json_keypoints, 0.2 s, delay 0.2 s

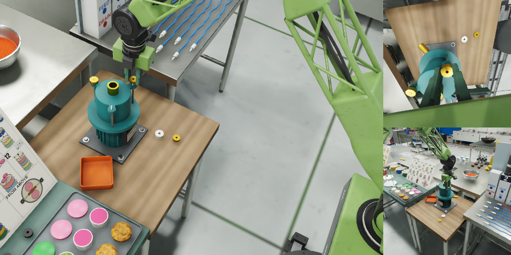R 886 -57 242, 0 0 -100, -99 -14 0, 23. Base. Camera 417 723 1190, 19 -59 -78, -88 -45 12
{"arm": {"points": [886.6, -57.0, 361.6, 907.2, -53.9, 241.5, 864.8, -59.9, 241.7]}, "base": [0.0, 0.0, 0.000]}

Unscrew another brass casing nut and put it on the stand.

{"arm": {"points": [886.6, -57.5, 370.6, 895.9, -56.9, 250.5, 876.0, -57.9, 250.6]}, "base": [0.0, -0.1, 0.000]}
